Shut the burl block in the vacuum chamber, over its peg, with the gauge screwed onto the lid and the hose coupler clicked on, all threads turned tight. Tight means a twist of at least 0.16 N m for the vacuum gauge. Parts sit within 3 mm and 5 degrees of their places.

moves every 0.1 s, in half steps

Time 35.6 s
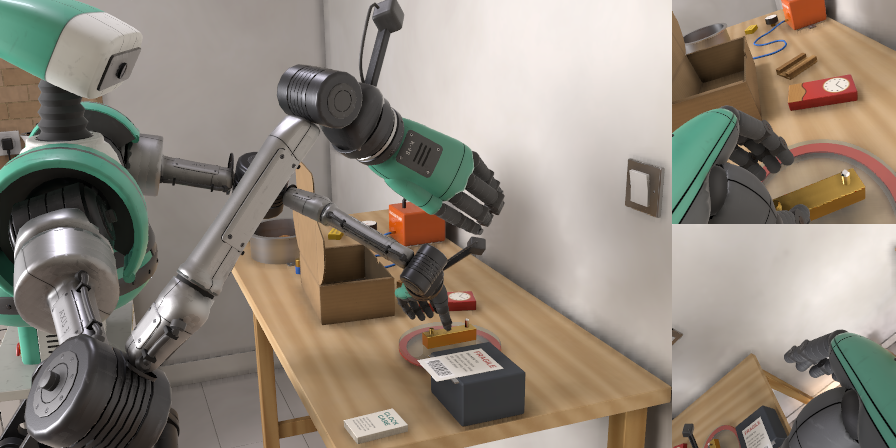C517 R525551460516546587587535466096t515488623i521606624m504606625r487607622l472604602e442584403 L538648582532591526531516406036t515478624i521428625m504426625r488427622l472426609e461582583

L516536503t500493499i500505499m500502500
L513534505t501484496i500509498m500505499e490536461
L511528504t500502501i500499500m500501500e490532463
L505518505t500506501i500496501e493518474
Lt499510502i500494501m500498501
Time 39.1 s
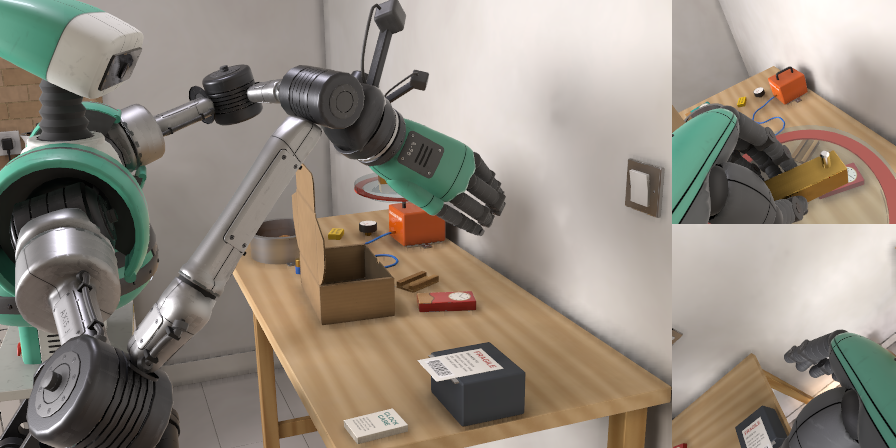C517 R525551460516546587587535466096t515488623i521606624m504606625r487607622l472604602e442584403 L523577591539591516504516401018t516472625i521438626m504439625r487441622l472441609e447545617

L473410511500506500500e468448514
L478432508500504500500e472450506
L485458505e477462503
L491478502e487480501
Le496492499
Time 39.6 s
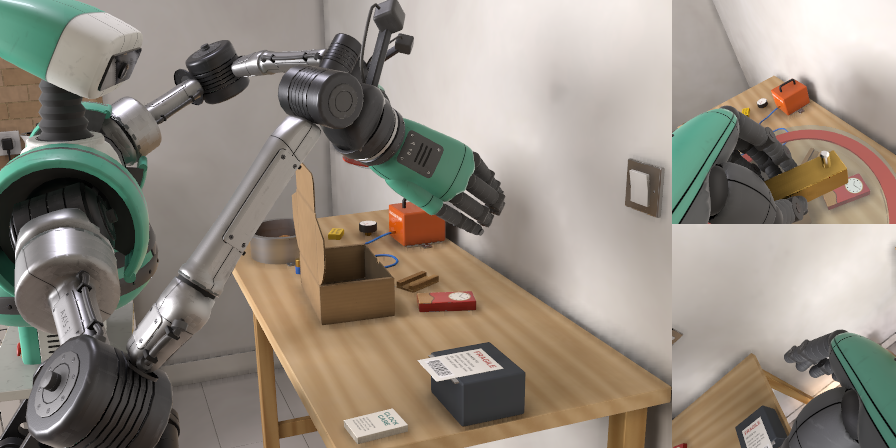C517 R525551460516546587587535466096t515488623i521606624m504606625r487607622l472604602e442584403 L519565593539591515501516401018t516472625i521438626m504439625r487441622l472441609e441535619

hold
hold
hold
Lt500465485m500507497l501502499
L495492497
L495492497
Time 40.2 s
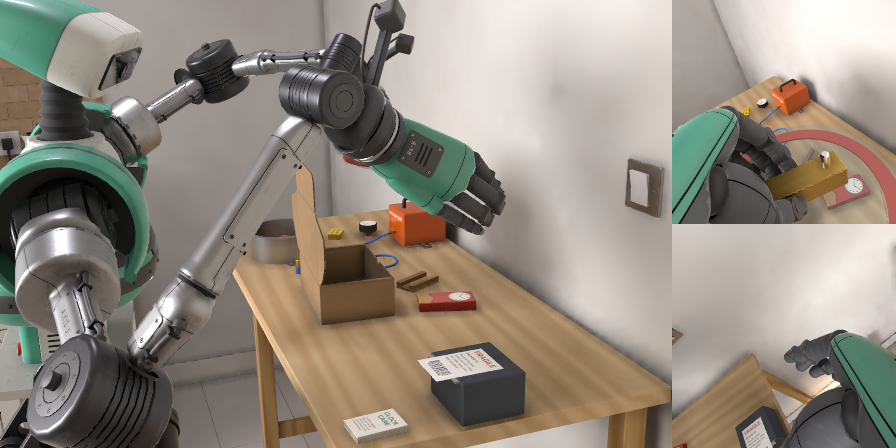C517 R525551460516546587587535466096t515488623i521606624m504606625r487607622l472604602e442584403 L519565593539591515501516401018t516472625i521438626m504439625r487441622l472441609e440535619

L495492497
hold
L496492499
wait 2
B499503499
Ll500501500 B497506497
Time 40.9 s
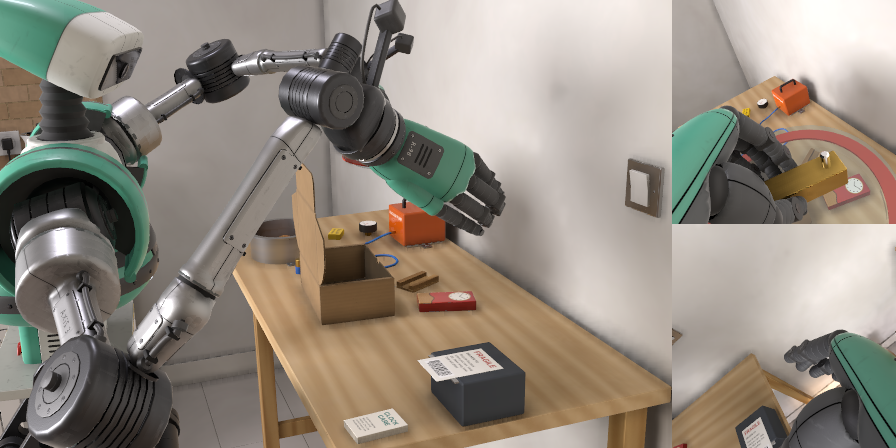C517 R525551460516546588587535466096t515488623i521606624m504606625r487607622l472604602e442584403 L519565593539591515501516401018t516472625i521438626m504439625r487441622l472441609e440535620

B496510496
B495513495
B494517494
B492520492
B491522491
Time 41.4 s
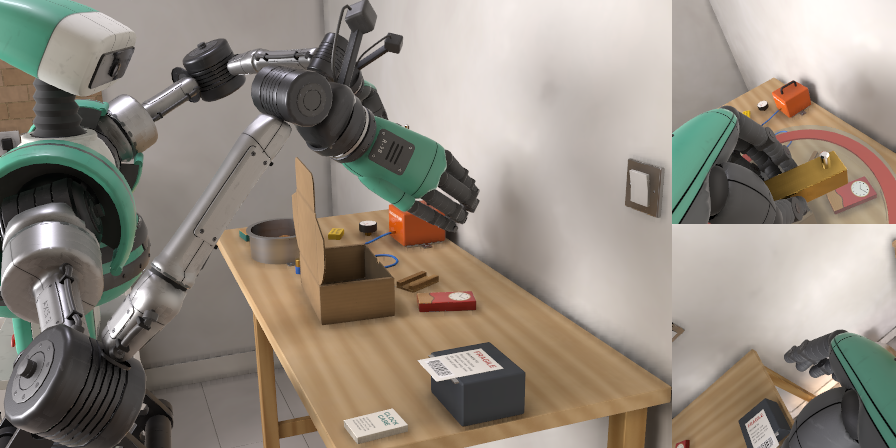C517 R518551465519546587586535463096t515488623i521606624m504606625r487607622l472604602e435584409 L516565598540591514499516401018t515472625i521438626m504439625r487440622l472441609e438535626

B490525490
B489528489
B488532488
B487534487
B486537486
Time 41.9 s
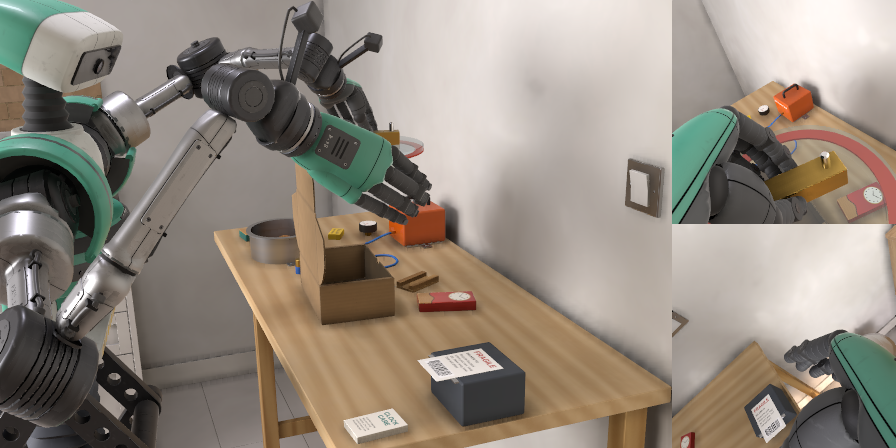C517 R505551475522546586585535459096t515488623i521606624m504606625r487607622l472604602e420584422 L509565607540591512494516401018t515472625i521438626m504439625r487440622l472441609e433535638

B485539485
B484541484
B484543483
B483545483
B482547482
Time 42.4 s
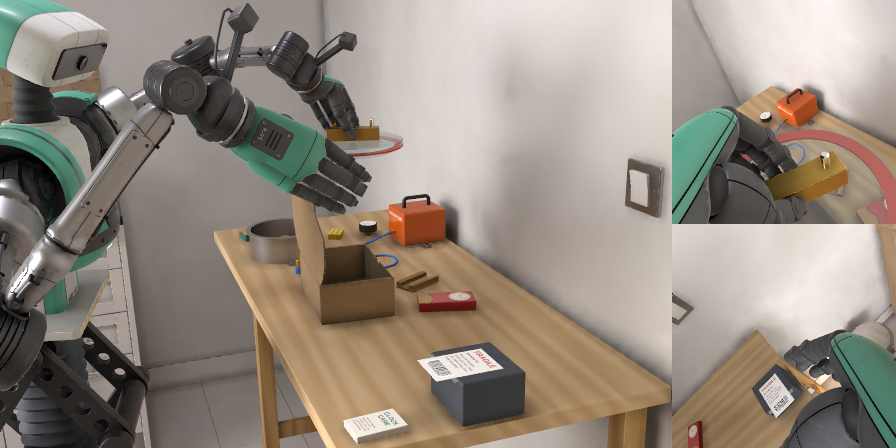C517 R490551487527546585582535455096t515488623i521606624m504606625r487607622l472604602e401584441 L501565619541591510489516402018t515472625i521438626m504439625r487440622l472441609e426535656

B482549481
B481551480
B481551480
B480552480
B480553480
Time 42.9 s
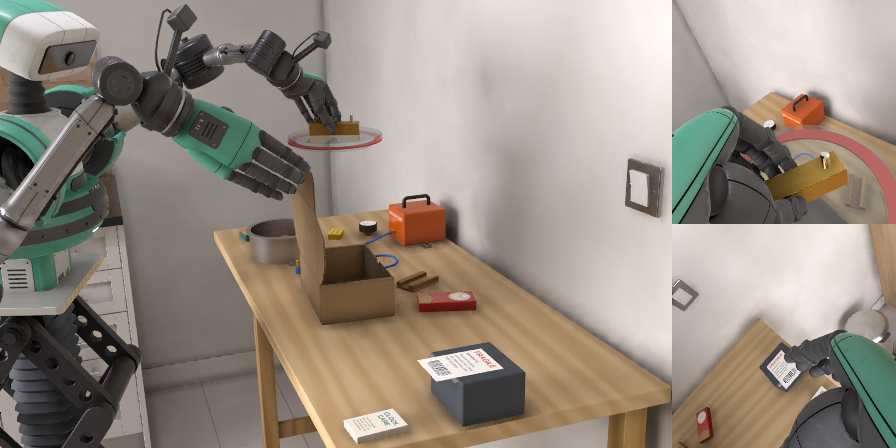C517 R470551507534546582578535448096t515488623i521606624m504606625r487607622l472604602e379584466 L492565638542591507481516403018t515472625i521438626m504439625r487440622l472441609e420535678

Lt499465485m501506498r501505498l501502499 B480554480
B480554479
B480554479
B480554479
B480554479
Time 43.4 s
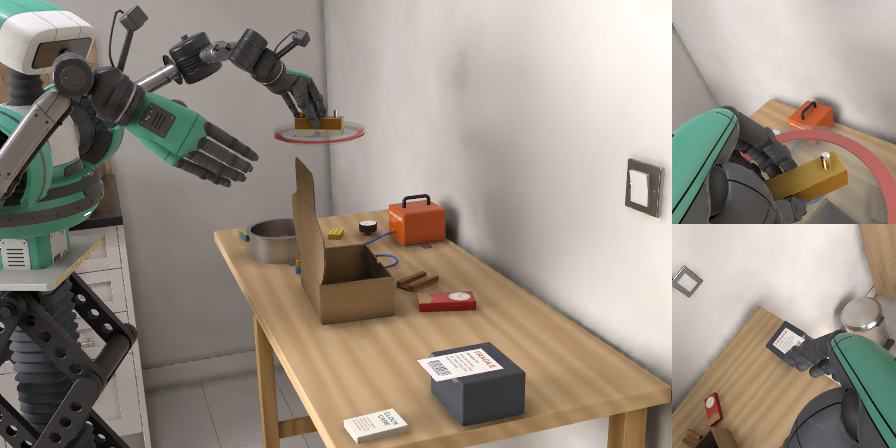C517 R453551526540546580574535443096t515488623i521606624m504606625r487607622l472604602e358584494 L484565655542591504474516405018t515472625i521438626m505439625r488440622l472441609e416535702

B479554479
B480553480
B481552480
B481551480
B481549481
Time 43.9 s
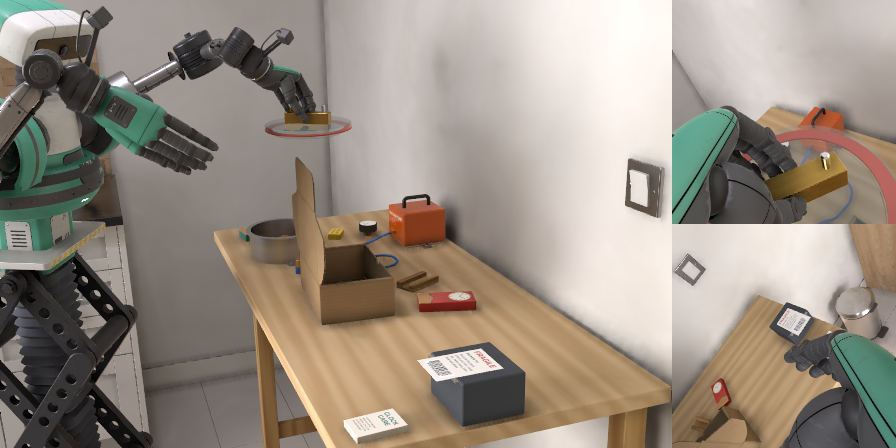C517 R437551548546546576570535437096t515488623i521606624m504606625r487607622l472604602e339584523 L478565674542591500467516407018t515472625i521438626m505439625r488440622l472441609e413535726

B482548482
B482546482
B483545483
B484543484
B485541484
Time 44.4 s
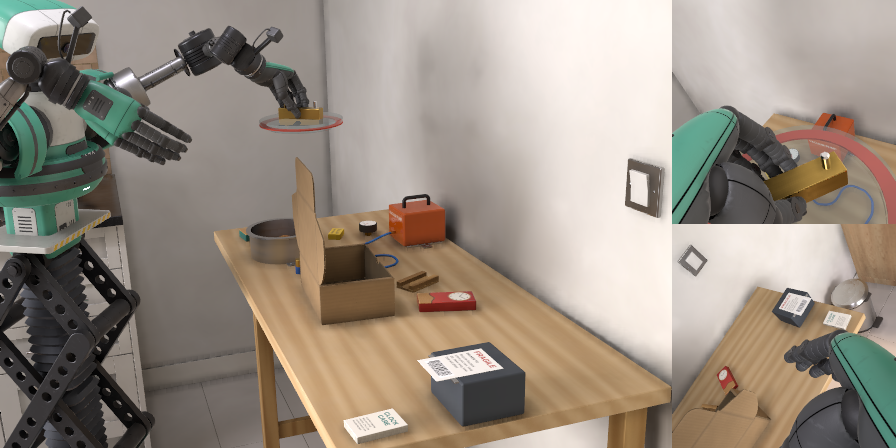C517 R423551570551546573565535432096t515488623i521606624m504606625r487607622l472604602e325584549 L473565692542591497460516410018t515472625i521438626m505439625r488440622l472441609e412535747

B485538485
B486535486
B487532487
B489530488
B490528490
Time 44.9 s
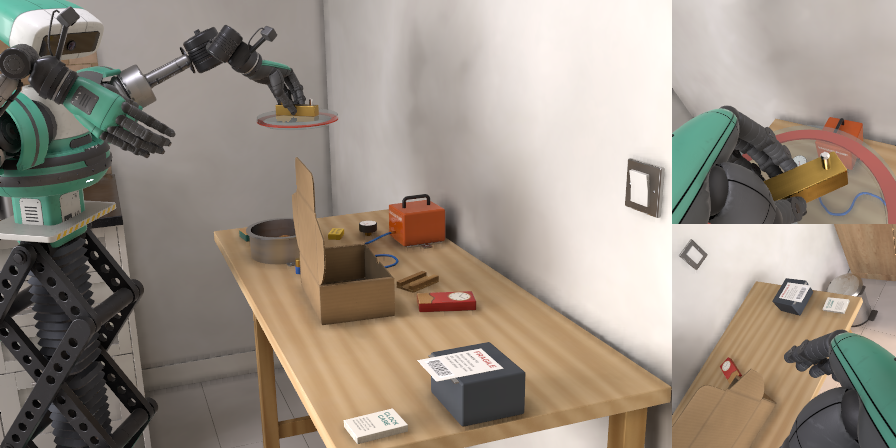C517 R414551584555546570561535429096t515488623i521606624m504606625r487607622l472604602e315584570 L470565704542591495455516412018t515472625i521438626m505439625r488440622l472441609e413535763

B491525491
B491521492
B493518493
B494515494
B495512495
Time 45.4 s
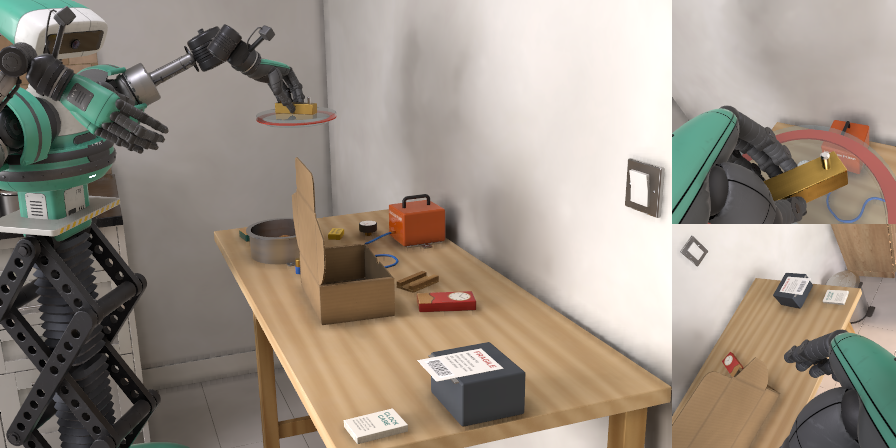C517 R410551593557546568559535427096t515488623i521606624m504606625r487607622l472604602e310584582 L469565712542591494453516413018t515472625i521438626m505439625r488440622l472441609e413535772

B497508497
B498505498
hold
Lt501465485l501501500
hold
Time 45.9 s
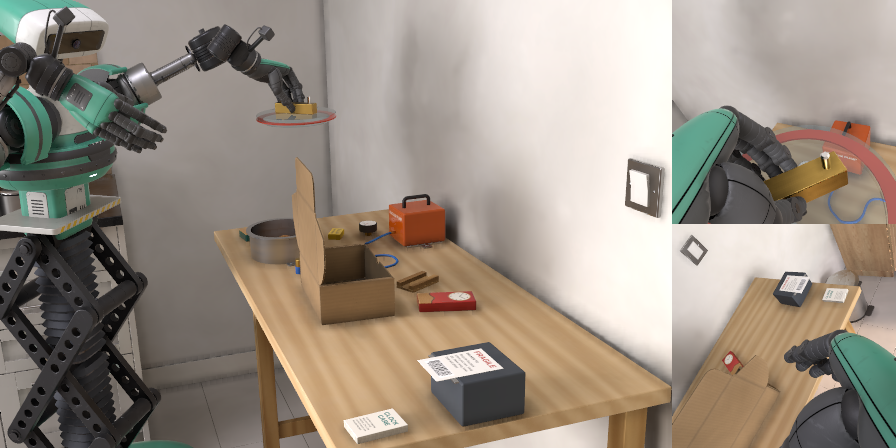C517 R409551595557546568559535427096t515488623i521606624m504606625r487607622l472604602e309584585 L469565713542591494453516413018t515472625i521438626m505439625r488440622l472441609e414535774

hold
hold
hold
L492512509500502500500e497500512
L486534517500504500500e493496525
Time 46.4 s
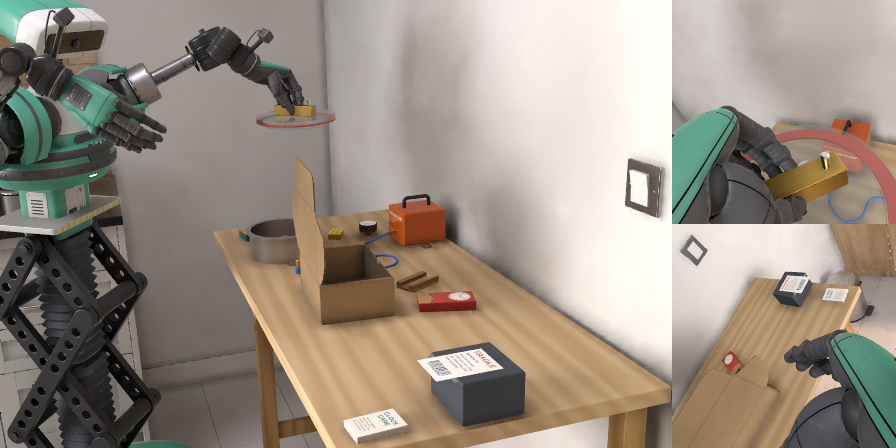C517 R409551594557546568559535427096t515488623i521606624m504606625r487607622l472604602e309584585 L469568714542591494452516414018t515472625i521438626m505439625r488440622l472440609e413535775

L480558526500506500500e484486537
L476572536498508500500e480486545
L473584541498512500500e483500550
L473586541500514500500e491522551
L473588539500514502500e495538550
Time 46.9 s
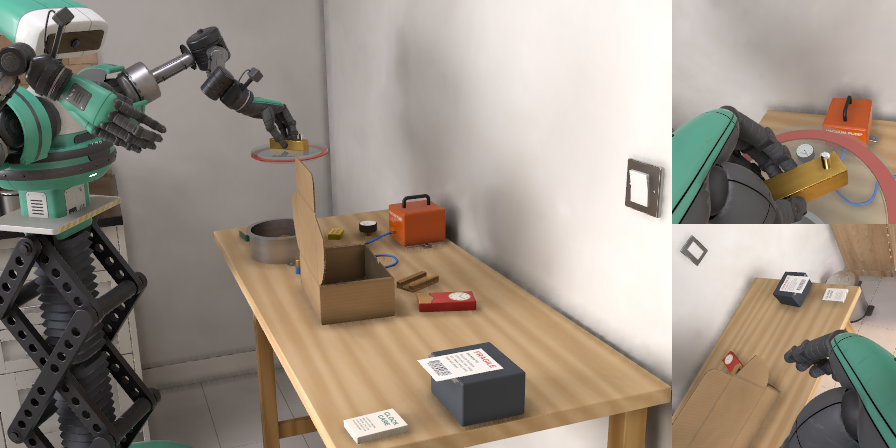C517 R409551594557546568559535427096t515488623i521606624m504606625r487607622l472604602e309584585 L463588722542590489444516418018t515472625i521438626m505439625r488440622l472440609e410535787

L474588537500514502500e495548550
L474588535500514500500e494550548
L474586533500514500500e491544543
L475586531498514500500e489550541
Re500500500 L477582530498512500500e490558539
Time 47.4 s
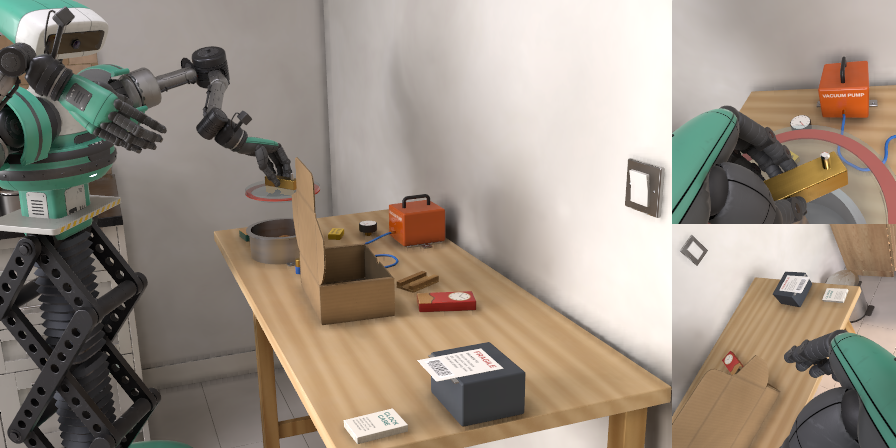C517 R409551594557546568559535427096t515488623i521606624m504606625r487607622l472604602e309584585 L457616732540590483434515427018t515472625i521438626m505439625r488440622l472440609e408549800

Re500500500 L482568525500508500500e491554531
L488552518500506500500e493546521
L492540510e493538515
L495530505500502500500
L496514501
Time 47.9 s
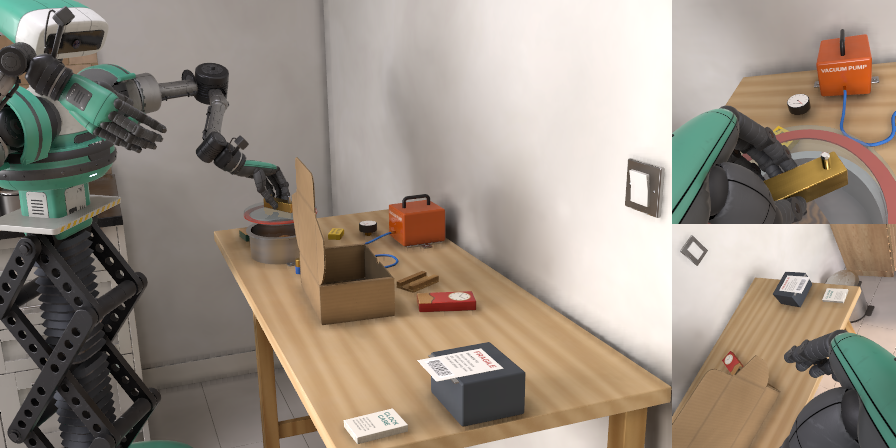C517 R409551594557546568559535427096t515488623i521606624m504606625r487607622l472604602e309584585 L455630735539590481431515430018t515472625i521438626m505439625r488440622l472440609e407560805

hold
hold
hold
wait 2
L500492500
hold
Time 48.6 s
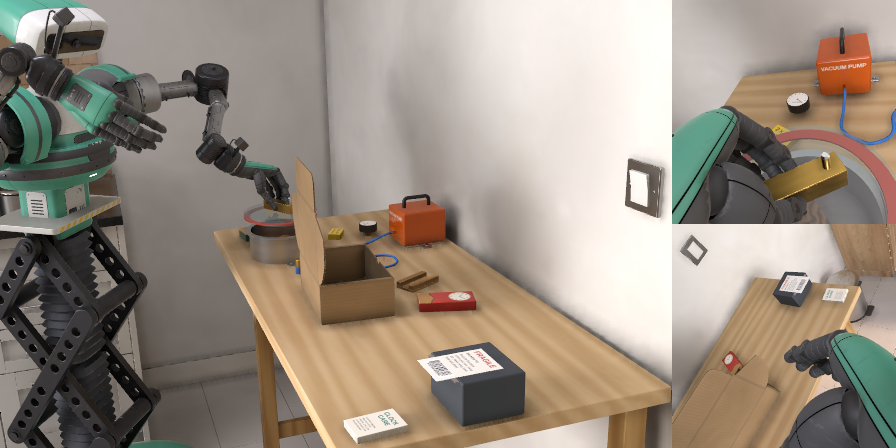C517 R409551594557546568559535427096t515488623i521606624m504606625r487607622l472604602e309584585 L455630735539590481431515430018t515472625i521438626m505439625r488440622l472440609e407561805

hold
hold
L498510502
L498526502e499526504
L498530502500500502500
L500520500
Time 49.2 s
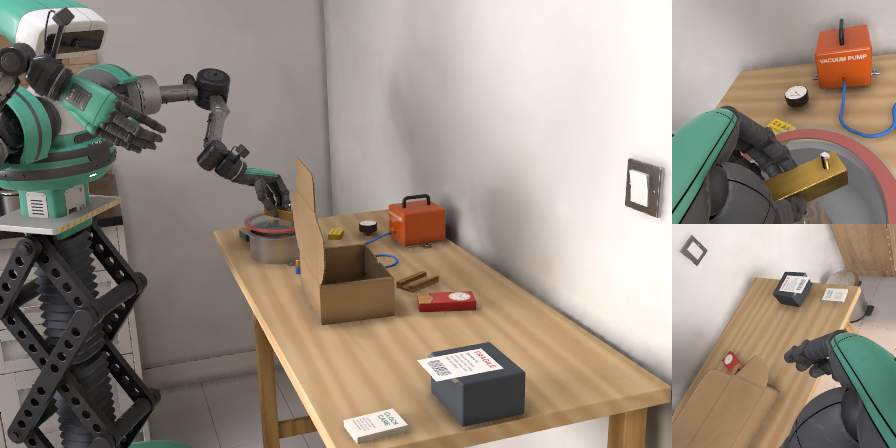C517 R409551594557546568559535427096t515488623i521606624m504606625r487607622l472604602e309584585 L455635736538591481431515429018t515472625i521438626m505439625r488440622l472440609e407565804

L498516500
L496514499
L498506500
hold
hold
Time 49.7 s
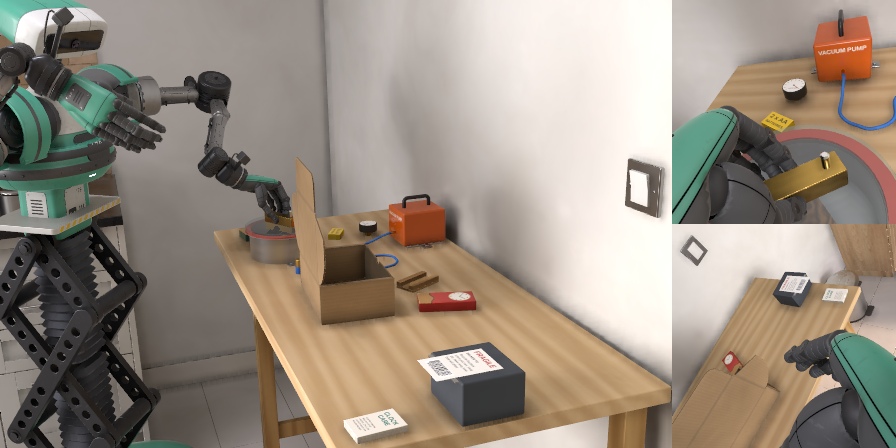C517 R409551594557546568559535427096t515488623i521606624m504606625r487607622l472604602e309584585 L455639735538590481431514429018t515472625i521438626m505439625r488440622l472440609e408566804

L500502500t501473490i499514495m500505498r501504499l500501500
Lt500490498i500505499m500502500r500501500
Lt500501500i500499500m500499500r500499500l500499500
Lt500501500i500499500m500499500r500499500l500498500
Lt500501500i500498500m500498500r500498500
Lt500502500i500498500m500497500r500497500l500497500
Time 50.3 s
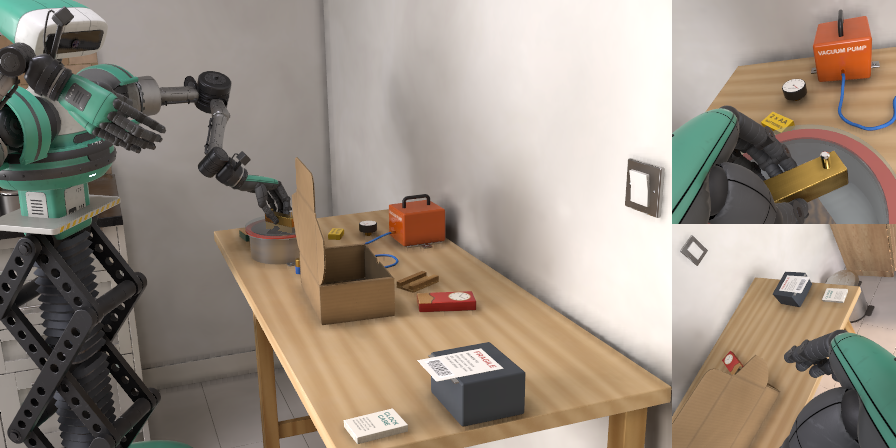C517 R409551594557546568559535427096t515488623i521606624m504606625r487607622l472604602e309584585 L455639735538590481431514429023t516474625i521436626m504437626r488439622l472438609e408566804

Lt499505500i500495500m500494500r500493500l500493500
Lt499505499i500494499m500494499r500491500l500491500
Lt500502500i500496500m500496500r500489500l500492500
Li500498500r500495500
L500496500t500499500r500499500
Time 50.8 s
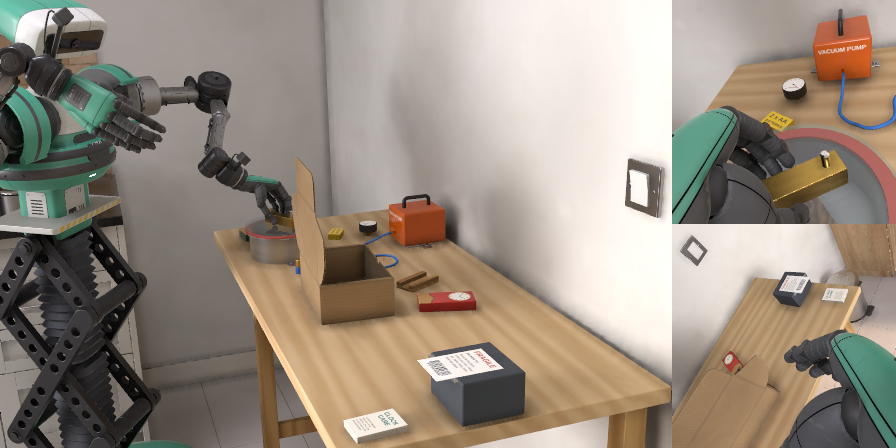C517 R409551594557546568559535427096t515488623i521606624m504606625r487607622l472604602e309584585 L455639735538590481431514429033t515478625i521430626m504431625r488427622l472429610e408567803

L500484500t500498500r500502500
L500466500
L500446502
L500436502e488476516
L500444500e491478512
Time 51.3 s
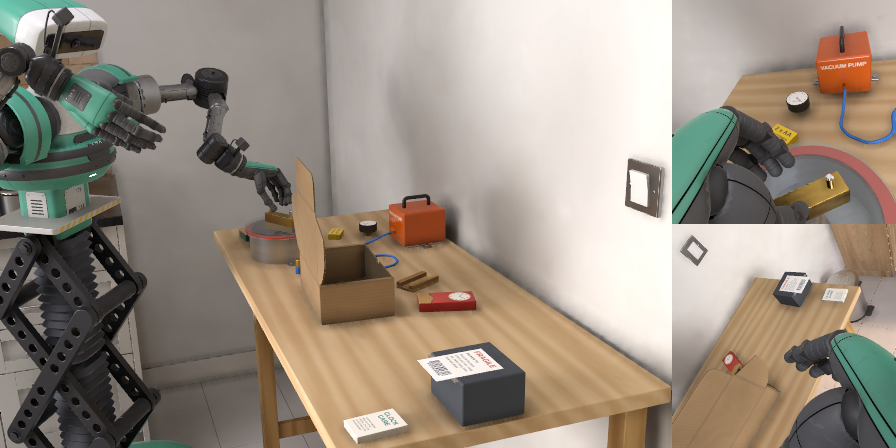C517 R409551594557546568559535427096t515488623i521606624m504606625r487607622l472604602e309584585 L455630736538590481431514429031t515476625i521430626m504430626r488429622l472428609e406563806

L500460500e494482507
L500478500
hold
hold
L500500500
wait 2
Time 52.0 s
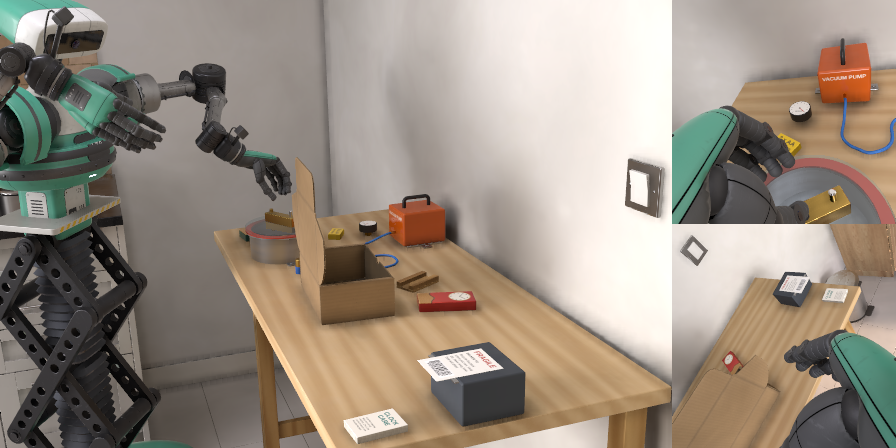C517 R409551594557546568559535427096t515488623i521606624m504606625r487607622l472604602e309584585 L455623736538590481431514430031t515476625i521430626m504430626r488429622l472428609e405561807

hold
L502502500
hold
L500500500
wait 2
Lt500501500i500499500m500499500
Lt499509501i501490502m500494501r500505498l501501499
Lt499521502i502477502m500482502r501519486l503514495
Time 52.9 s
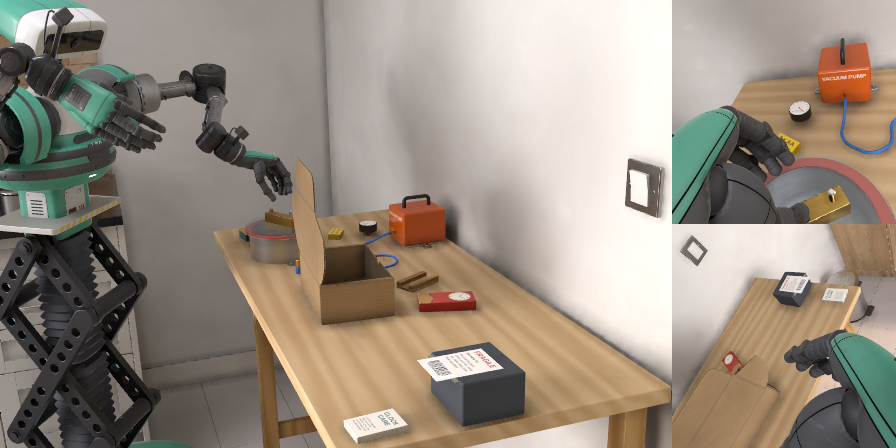C517 R409551594557546568559535427096t515488623i521606624m504606625r487607622l472604602e309584585 L455623735538590481430514430040t515480625i521424627m504427626r488432620l473429609e405561807

Lt500531500i502472500m501471501r502530466l506529481
Lt501528497i502475496m502470499r502524456l506530463
Lr501511463l505517458
Lt500508498r501501478l502505471
Ll500499487
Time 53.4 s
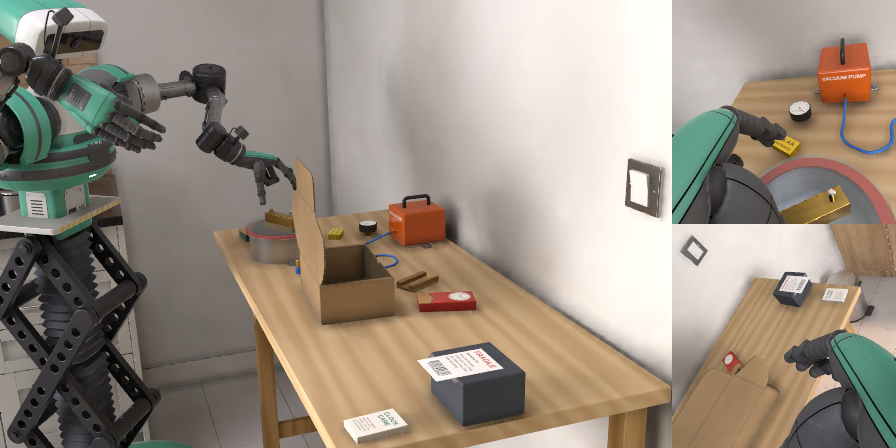C517 R409551594557546568559535427096t515488623i521606624m504606625r487607622l472604602e309584585 L455623735538590481431514430096t515512623i523397625m506394626r490460569l479461563e405561807

Lr500500495l500500496
L511500506500502500500t500495501i500505500m500505499l500500498
L529500518t500489501i500510500m500511499
L551502531496504499500t500488501i501510500m500511500l500500499
L572504544492508498500t500487500m500513500
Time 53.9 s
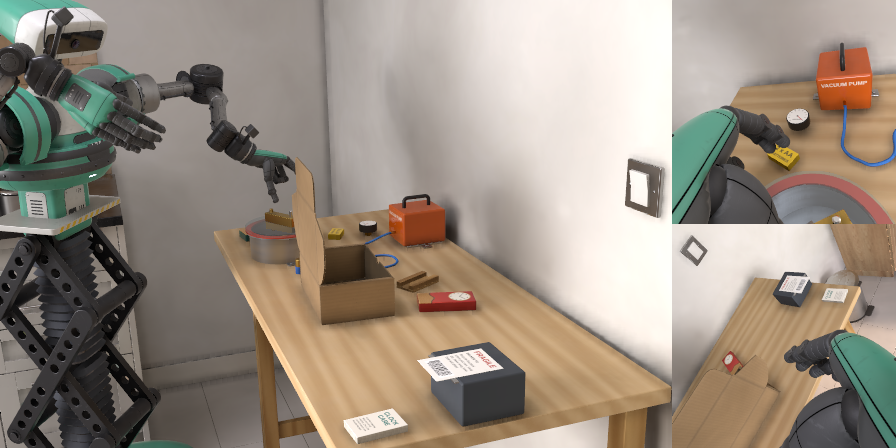C517 R409551594557546568559535427096t515488623i521606624m504606625r487607622l472604602e309584585 L463624740538590478429513431080t515501624i524408626m506405625r490460566l479461560e403561810

L585508551492512500500t500494500i500507499m500506500
L591510554493512503500t500494500i500504500m500505500
L593514555497512505500t500496500i500504500m500504500e490498510
L593516555502512511500t500494500i500500501m500503500e505494495
L593520551509514516500t500484499i499506500m500508499r500499498l500500498e524492476
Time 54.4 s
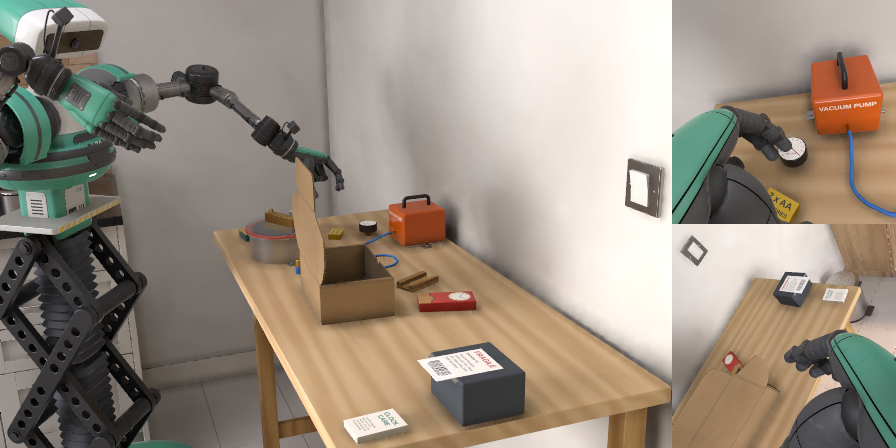C517 R409551594557546568559535427096t515488623i521606624m504606625r487607622l472604602e309584585 L487628754529592472421507439064t515492624i524412626m506413625r490460566l479461560e398562814

L594528549516512520500t500496500i500502500m500502500r500499500l500500499
L592532547522512523500t500504500i500501499m500499500r500500501l501500500
L587544543527510526500m500497501
L572550534527508524500l500500501
L552554524525508518500i500499500
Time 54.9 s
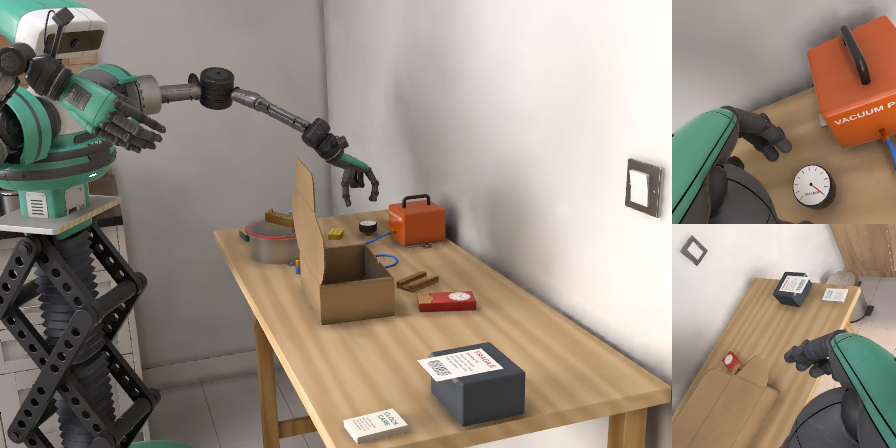C517 R409551594557546568559535427096t515488623i521606624m504606625r487607622l472604602e309584585 L509640766505599490414499449064t515492624i524414625m506414626r490460566l479461560e412563797

L532552513518506512500
L517548506512504509500
L508534502507502504500
hold
L500502500
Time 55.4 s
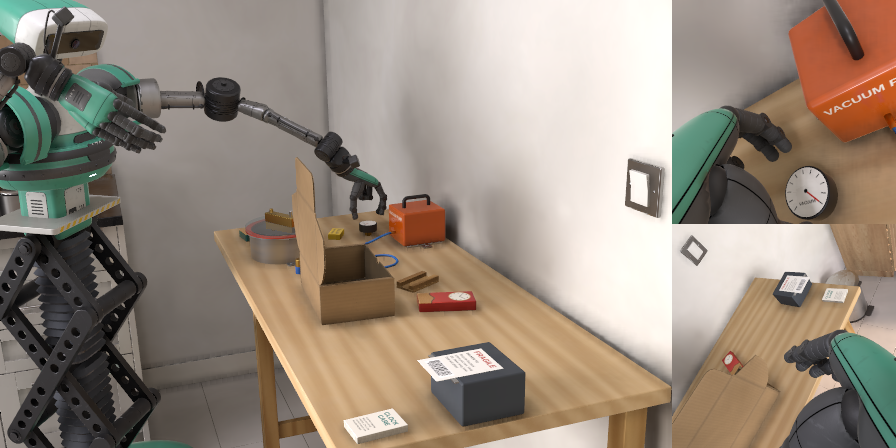C517 R409551594557546568559535427096t515488623i521606624m504606625r487607622l472604602e309584585 L512649768499600498413499451064t515493624i524414625m506414626r490460566l478461560e416569787

hold
hold
L500518500t500496500i500502500m500502499e504504491
L500534500t500489500i500505500m500505499r500500498l501500498
L500540498t500495500i500502500m500502500r500500499l501500500
L500534500502500500500t500502500
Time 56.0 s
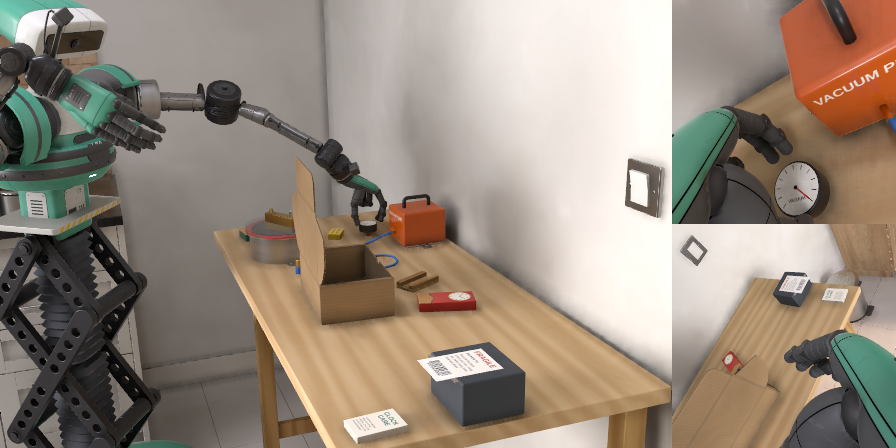C517 R409551594557546568559535427096t515488623i521606624m504606625r487607622l472604602e309584585 L512655767500600498413499451054t515486624i524417625m506417625r490460565l479461559e417572784

L498522500r500500501l500500501
L500506502500500500500i500499500m500499500
hold
hold
Lt500497500i500503500m500503500
Lt500491500i500509500m500509500
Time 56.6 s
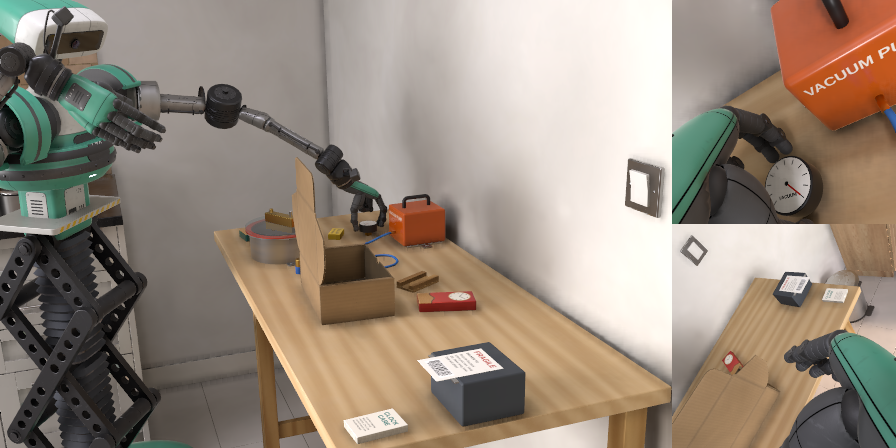C517 R409551594557546568559535427096t515488623i521606624m504606625r487607622l472604602e309584585 L512658768499600499413499451060t515491624i524416625m506416625r490460566l479461560e417574783

Lt500488500i500512500m500512500
Lt500488500i500512500m500512500
Lt500499500i500499500m500500499
Lt501488498i499503499m500502498r500500498l500500498
Lt502477495i499508498m500507497r500500497
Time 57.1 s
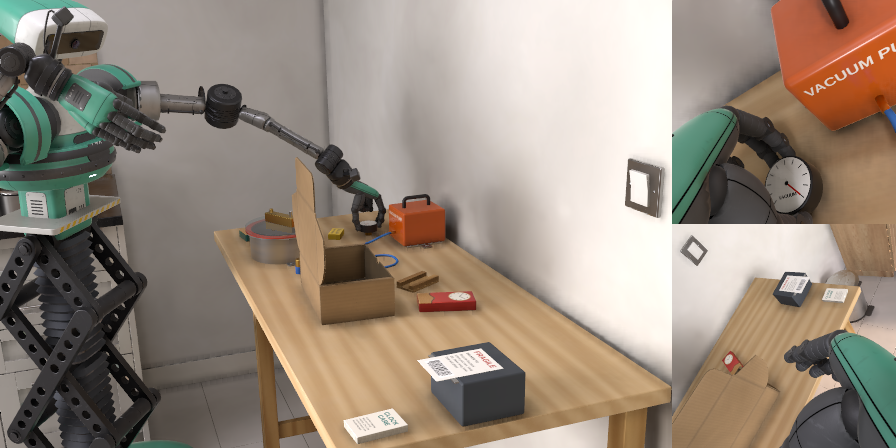C517 R409551594557546568559535427096t515488623i521606624m504606625r487607622l472604602e309584585 L512658768499600499413499451045t515484625i524423626m506424625r490460566l479461559e417574783

Lt502473493i499513497m500511497l501500497
L498496500i499514497m500512497r500500497
L497480497500498500500t502473493i498518497m499515496r500500497l501499497
L491460496500496500500
L468444487500492500500i498517497r500500497l500500498
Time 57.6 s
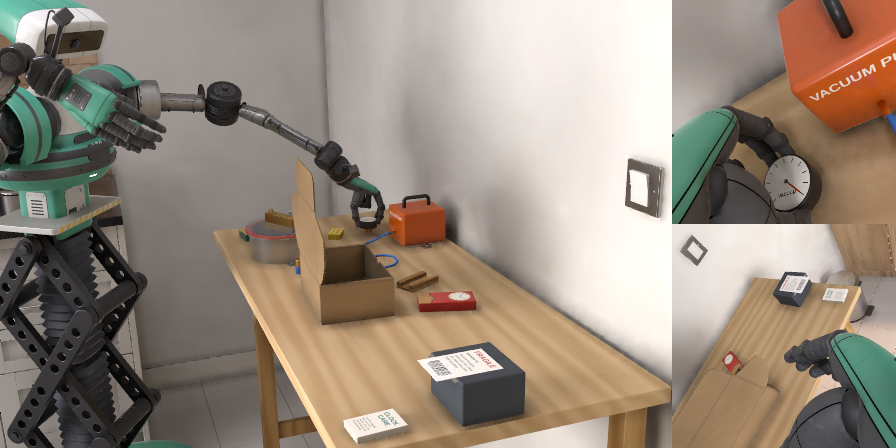C517 R409551594557546568559535427096t515488623i521606624m504606625r487607622l472604602e309584585 L511655767499600499413499450042t515481624i524424625m506425625r490460561l479460556e417571785

L442438475500486500500t502472492l500500498e484446546
L423440469500480500500r500499497l500500498e482450543
L413444465500476502500e482460537
L410448462500472502500r500499498l500499498e484464527
L408452462500470502500
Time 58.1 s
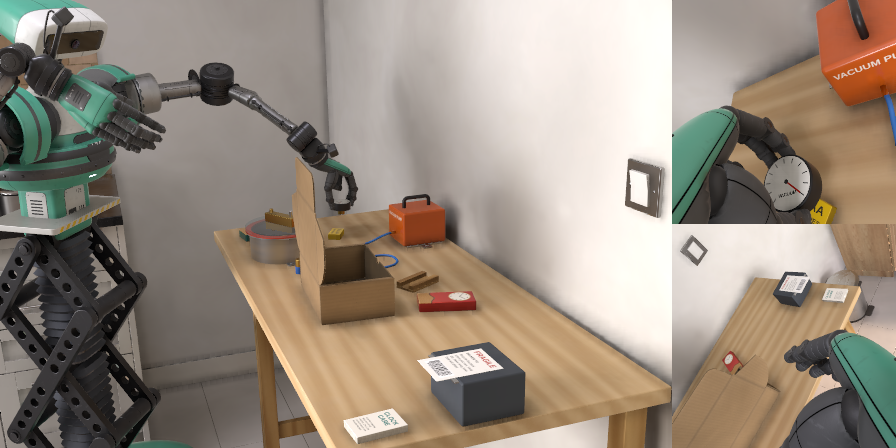C517 R409551594557546568559535427096t515488623i521606624m504606625r487607622l472604602e309584585 L491638759500600499425499434042t515482624i524425626m505426625r490459558l479460553e412559796

L408456462500468502500
L406460461499468504500r499499499l500499499
L406462461501470504500
L406464461502472502500e502484492
L410470462500476502500r500498499e502480490
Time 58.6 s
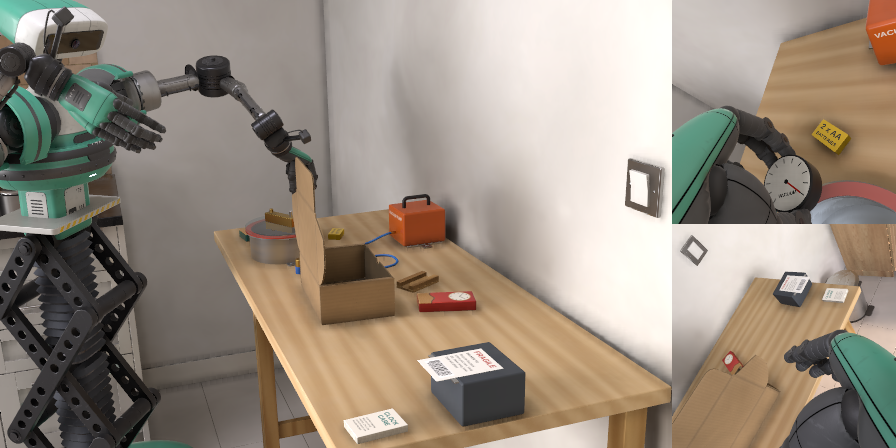C517 R409551594557546568559535427096t515488623i521606624m504606625r487607622l472604602e309584585 L466627749500600499446499416042t515482624i524425626m505426625r490458556l478458551e410554798

L416478463500478502500
L429486470500484502500
L445498478501490504500
L465514484501494504500
L480522489500496502500
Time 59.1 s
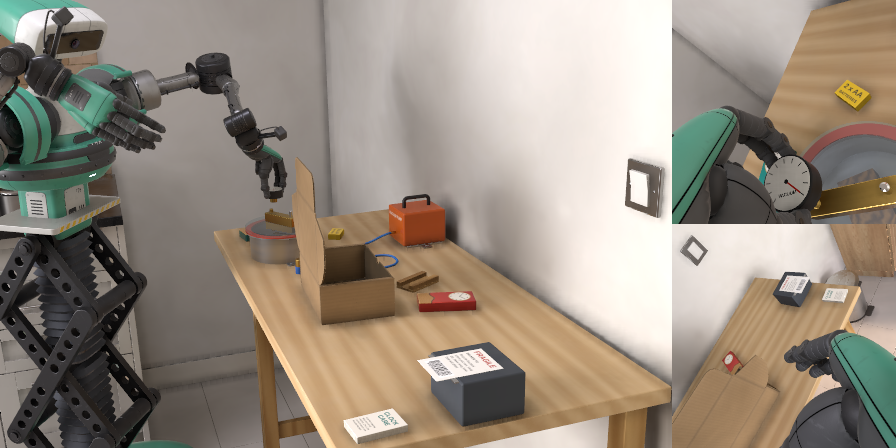C517 R409551594557546568559535427096t515488623i521606624m504606625r487607622l472604602e309584585 L449625742499600500457499410042t515482624i524425626m505426625r490457556l478458551e412553796

L489516496
hold
hold
hold
L498504498499500496500
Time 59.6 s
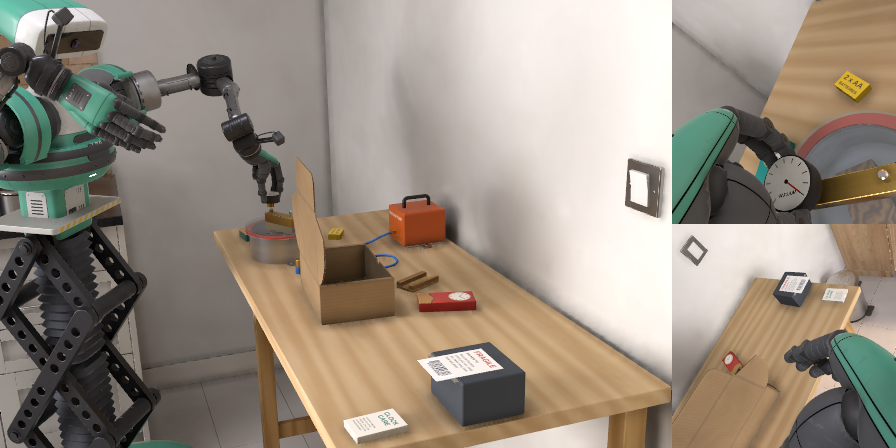C517 R409551594557546568559535427096t515488623i521606624m504606625r487607622l472604602e309584585 L448627741499600499458499409042t515482624i524425626m505426625r490457556l478458551e412554795

L497508497498498489500
L497512497t501472493m501513497
L498514500
L500510500
hold
hold
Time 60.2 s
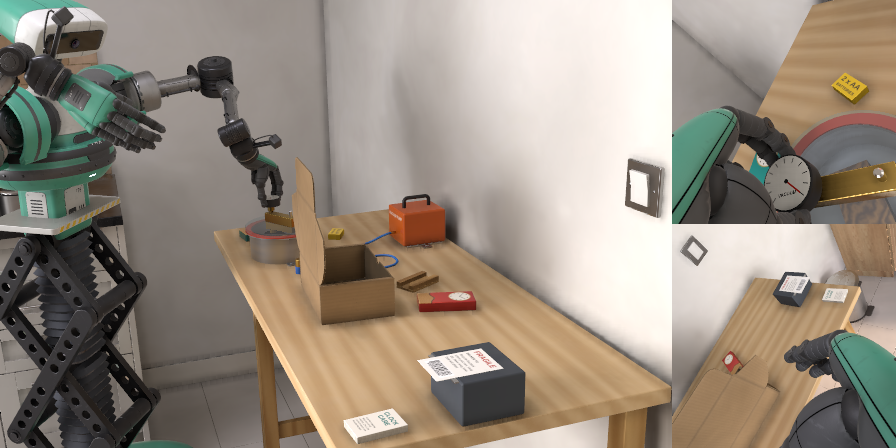C517 R409551594557546568559535427096t515488623i521606624m504606625r487607622l472604602e309584585 L448629741504600499459500409042t515482624i524425626m507425625r490457556l478458551e412555795

hold
L500504500500526500500
L500504500500554500500e478490536
L500504502500582500500t502474493
L500504502500606500500
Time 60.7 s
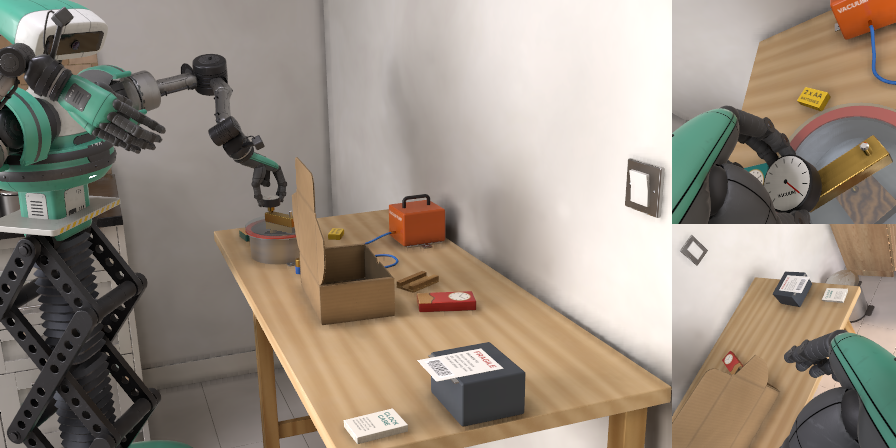C517 R409551594557546568559535427096t515488623i521606624m504606625r487607622l472604602e309584585 L448629741503600497423500437042t514482624i524425626m507425625r490457556l478458551e408554802

L498504502500618500500
L498504502500618500500
L498504502500612500500
L498504500500604500500t503474494i498515497m500512497
L498504500500594500500
